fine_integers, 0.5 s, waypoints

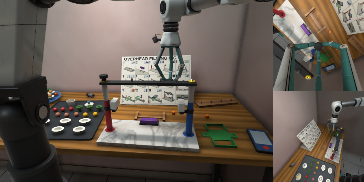R 405 -396 1017, 1 0 -100, 39 -92 0, 28, tips 0 -21 199, 18 10 199, -17 10 199. Base. Camera -346 -366 1253, 92 15 -35, 14 -99 -5
40475,-39564,101724,30781,6201,83,2810,0,-2091,19868,1777,1045,19910,-1708,1008,19933,0,0,0

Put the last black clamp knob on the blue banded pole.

31829,-46403,109416,24600,19498,-45,1325,0,-1124,19561,463,268,19462,-405,219,19476,-6,-15,0
